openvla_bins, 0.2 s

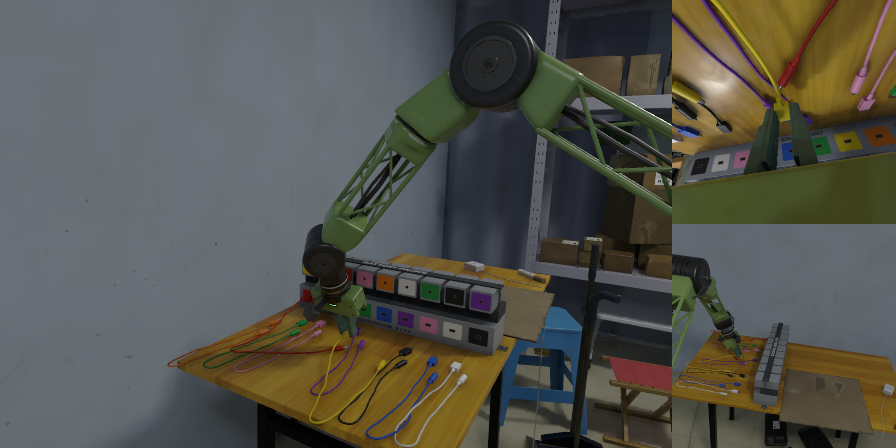R 30 258 1033, 22 84 49, -84 -10 54, 16. Base. Camera 472, 1 -98 -18

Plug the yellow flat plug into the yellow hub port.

95 124 137 128 128 128 21 128 128 128
